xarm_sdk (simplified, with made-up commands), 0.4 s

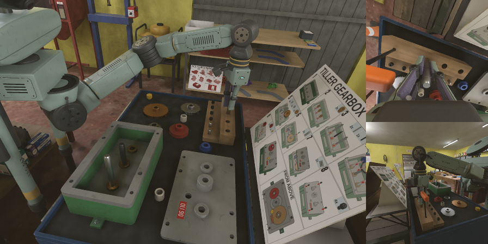R 801 20 82, 0 0 -100, 10 -100 0, 13. Base. Camera 558 -651 480, 9 81 -58, 100 -7 6
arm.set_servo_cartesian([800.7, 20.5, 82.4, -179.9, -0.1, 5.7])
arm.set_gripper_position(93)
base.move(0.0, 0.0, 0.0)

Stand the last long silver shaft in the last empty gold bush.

arm.set_servo_cartesian([800.0, 21.0, 114.3, -179.9, -0.1, 5.7])
arm.set_gripper_position(0)
base.move(0.0, 0.1, 0.0)
